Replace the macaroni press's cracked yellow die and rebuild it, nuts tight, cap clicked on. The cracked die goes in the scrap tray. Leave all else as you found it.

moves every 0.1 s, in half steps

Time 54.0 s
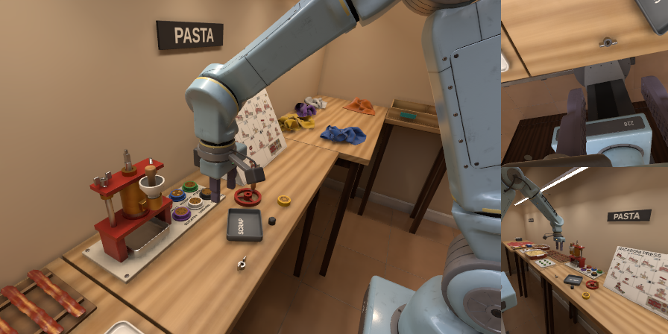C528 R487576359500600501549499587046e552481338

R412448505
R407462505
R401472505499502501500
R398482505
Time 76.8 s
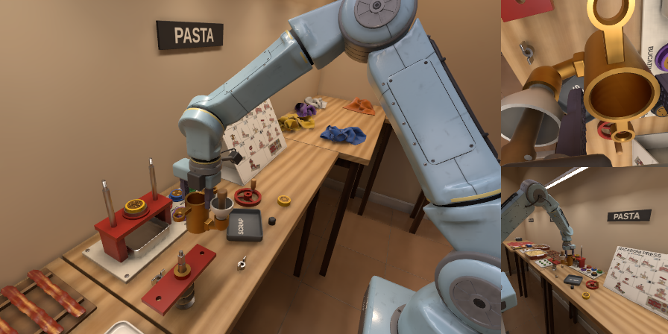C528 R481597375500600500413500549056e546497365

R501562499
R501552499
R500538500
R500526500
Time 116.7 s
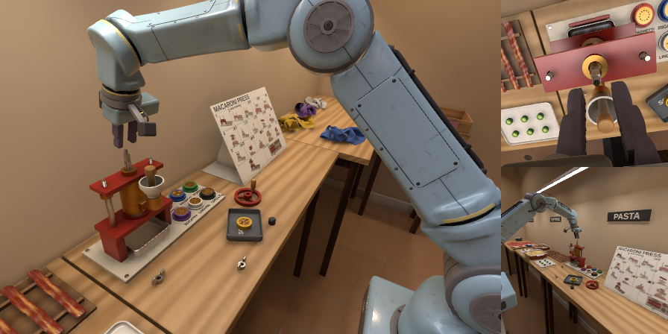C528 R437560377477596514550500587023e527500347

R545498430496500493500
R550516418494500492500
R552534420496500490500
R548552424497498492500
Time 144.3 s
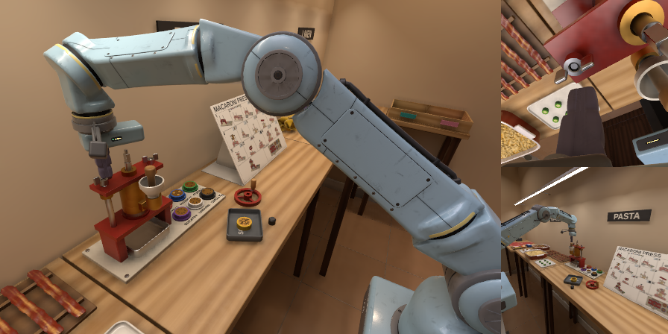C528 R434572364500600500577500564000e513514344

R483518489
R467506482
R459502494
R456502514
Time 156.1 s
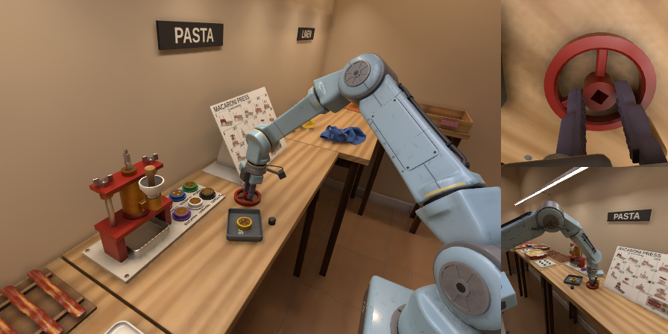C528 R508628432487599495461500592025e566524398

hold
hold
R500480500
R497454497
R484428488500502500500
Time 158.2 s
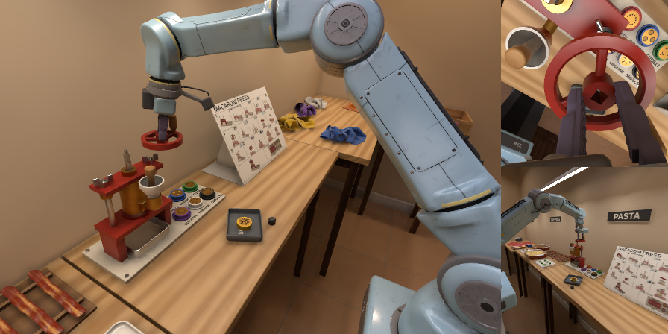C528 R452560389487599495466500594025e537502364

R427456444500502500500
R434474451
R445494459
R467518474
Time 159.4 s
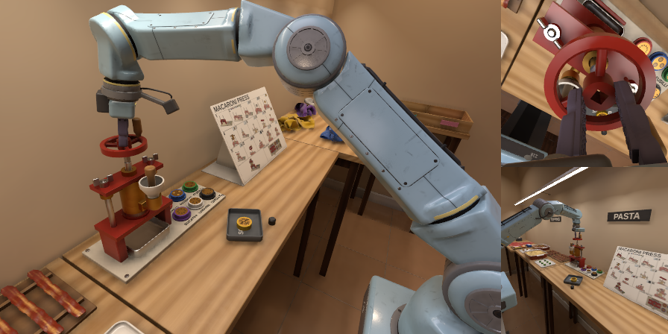C528 R438561378487599496468500595025e523510357

R501510499
R500508500e506504508
R500508500
R501510501
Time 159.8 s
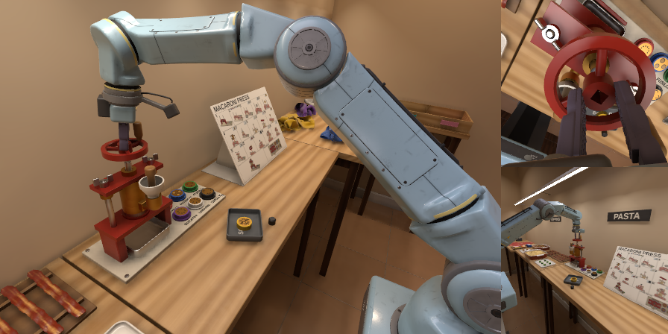C528 R438563378487599496468500595025e524511358

R500510500
R500510500
R500510500
R500510500
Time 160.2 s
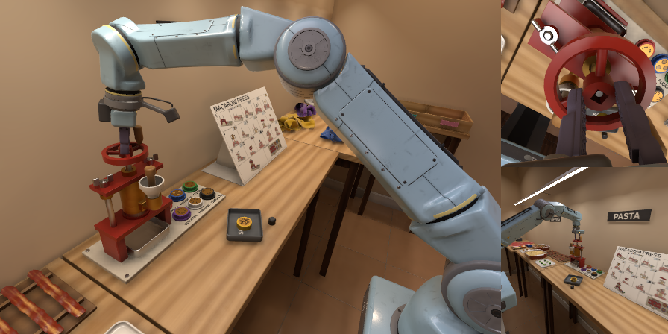C528 R438565378487599496468500595025e524511359

R500510500
R500510500
R500510500
R500510500
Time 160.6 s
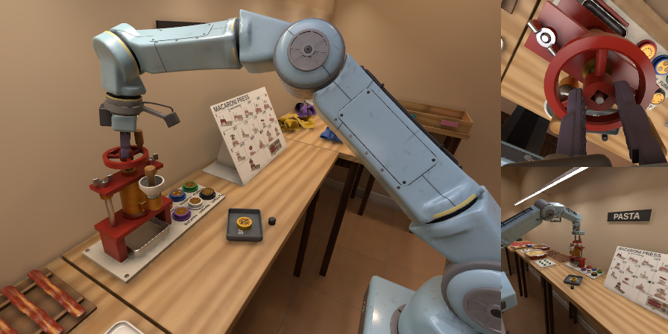C528 R438567378487599496468500595025e524511359

R500510500
R500508500
R500504500
hold
hold
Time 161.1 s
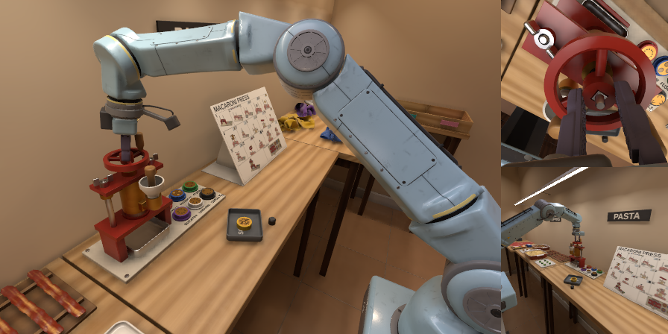C528 R438569378487599496468500595025e524512360

R501502499500500500512
R503502497
R501502496
R501498496
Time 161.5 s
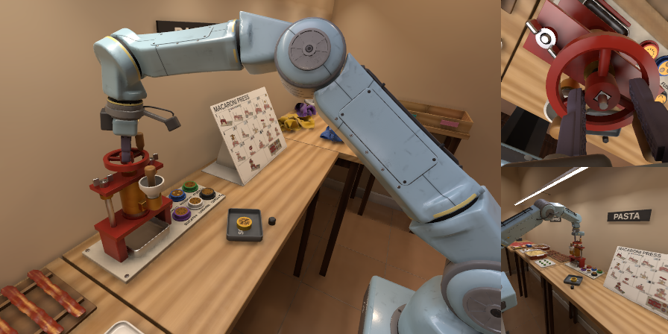C528 R438569377487599496468500595037e524511360

R501482496
R501462499
R501444501
R504436501500502500500
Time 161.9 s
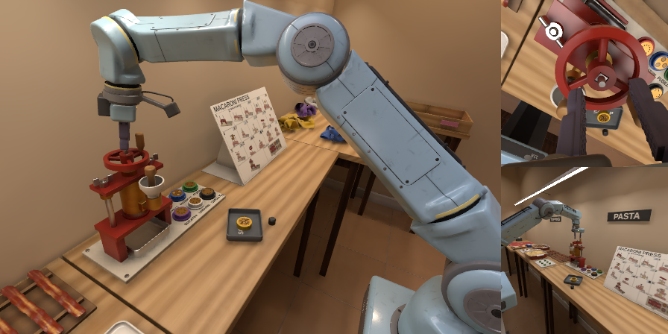C528 R439560377487599496468500595037e524509358

R516444504
R531460508500502500495
R554486516
R573512520
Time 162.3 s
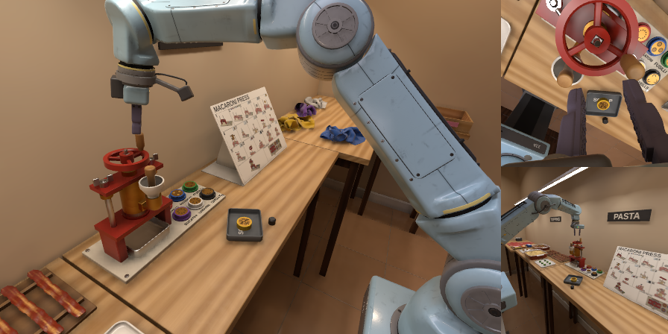C528 R447554379487599496469500595032e531503357

R584532525500502500500
R587544525
R585552523500502500500
R585556523
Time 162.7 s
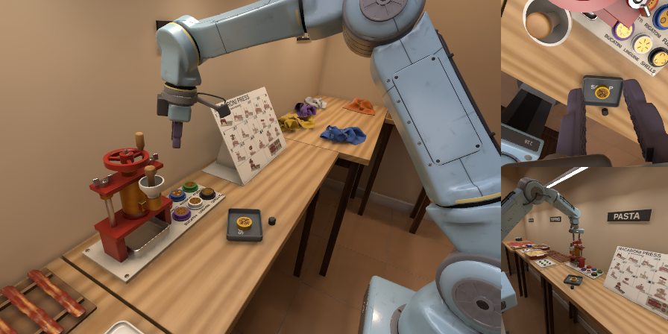C528 R466564384486599496471500596032e546494361

R584558525500502500500e558482517
R581560522
R578562522500502500500
R578562522
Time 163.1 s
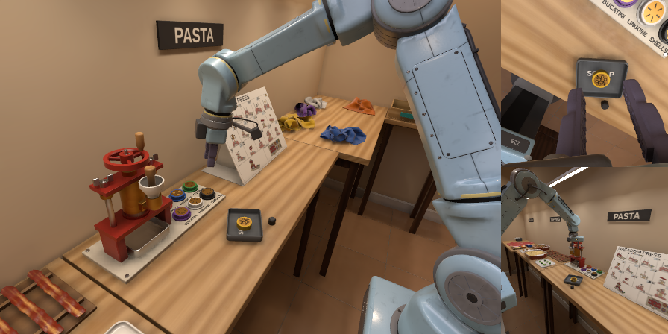C528 R484577389486599496472500596032e558490364

R580564524499502499500
R578564522
R577566521500502500500
R577566521500504500500
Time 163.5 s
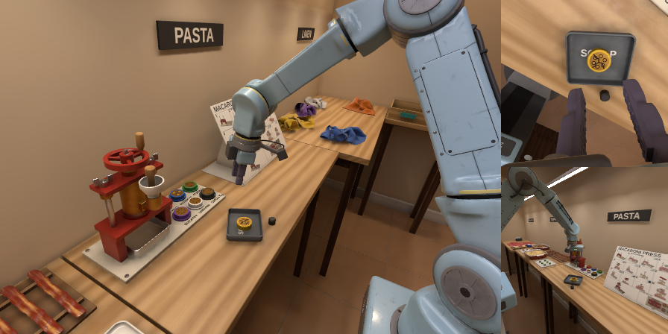C528 R501591394486599496474500597032e565490368

R577566524
R574566521500502500500
R574568521
R574570521500502500500
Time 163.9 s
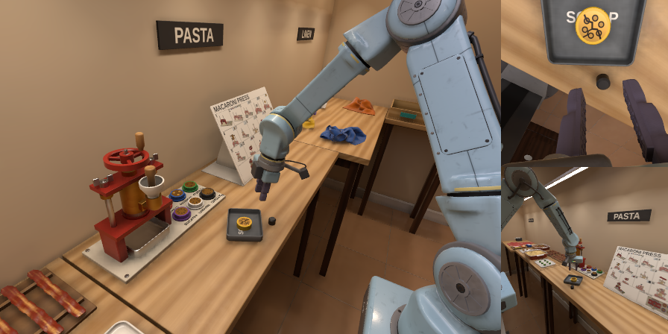C528 R517606399486599496476500597032e571493374

R571572521
R564570520500502500500
R550564514
R533550509501502499500
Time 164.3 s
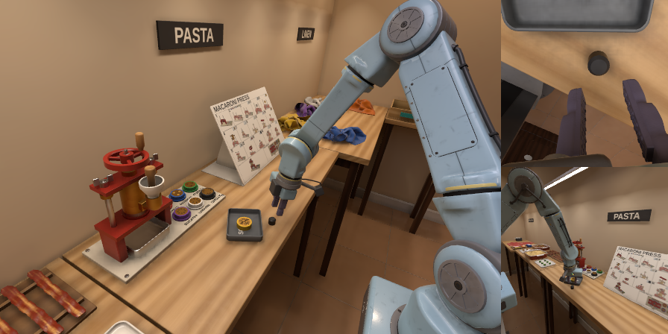C528 R530621402486599496477500597032e574500382

R516528504
hold
R500500500
hold
R497500500
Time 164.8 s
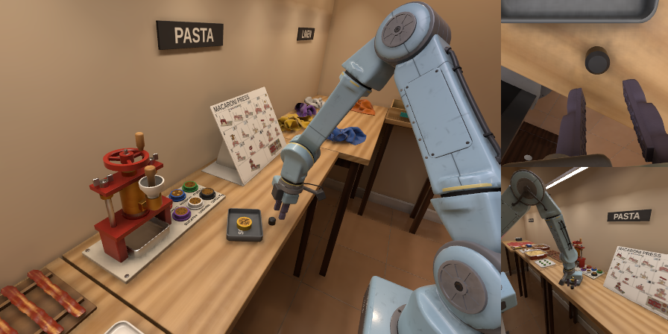C528 R531623403487599497477500597032e573501383

R486502498
R474508495
R476518496
R486528498
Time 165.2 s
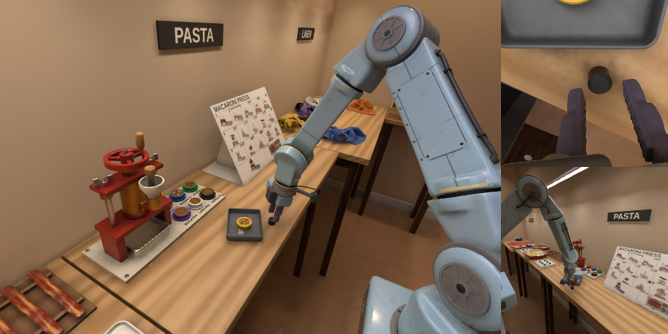C528 R527626402487599497477500597032e569503384

R496528499499500501500
R499520499
R502510504
R499502507
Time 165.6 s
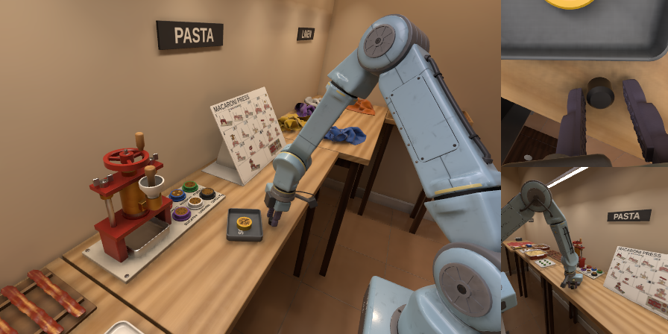C528 R526629402486599496477500597032e568506386

R499500507
hold
R500500500
R500500500500500500469
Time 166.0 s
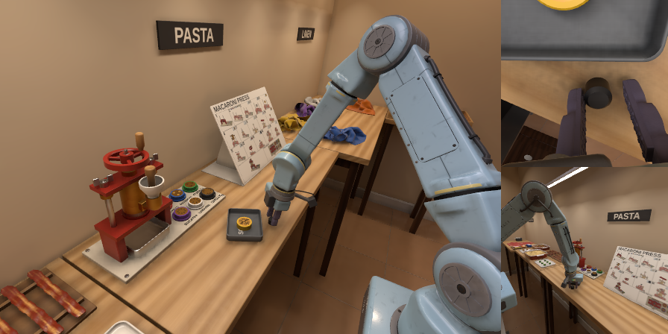C528 R526629403486599496477500597032e568507387

hold
R500500500
hold
hold
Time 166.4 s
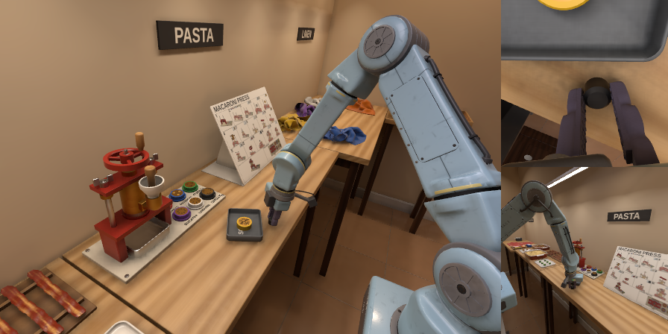C528 R526629403486599496477500597021e568507387

hold
hold
hold
R500478500
R500454500
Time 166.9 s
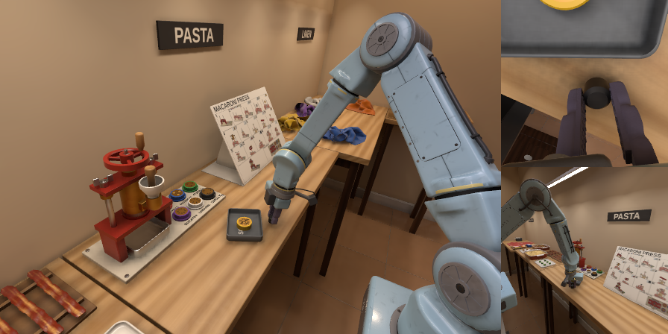C528 R526626403486599497477500597021e569505386

R494426497
R487410496
R474402492
R462404488501500499500
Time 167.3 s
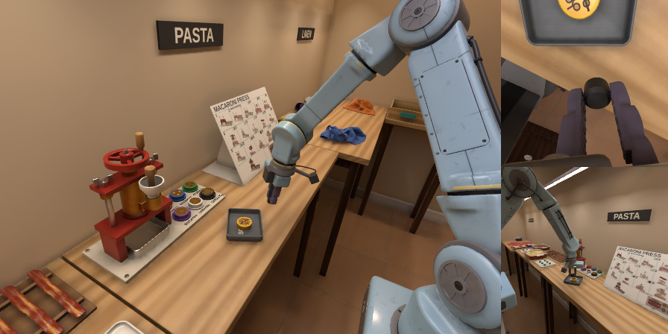C528 R522607402486599497478500597021e575495377

R446412484e499466458
R437416482
R432420482
R426428479
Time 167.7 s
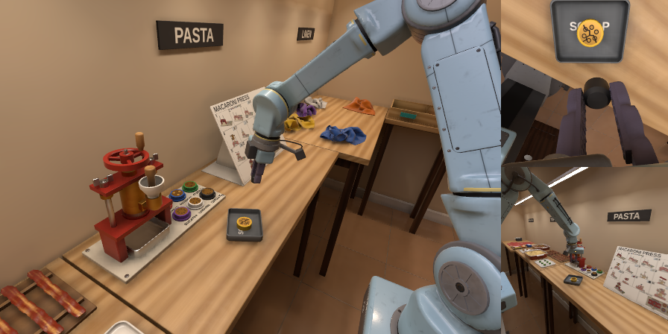C528 R508588398487599497478500597021e573489368

R420432479
R420436479
R419436478
R417440476
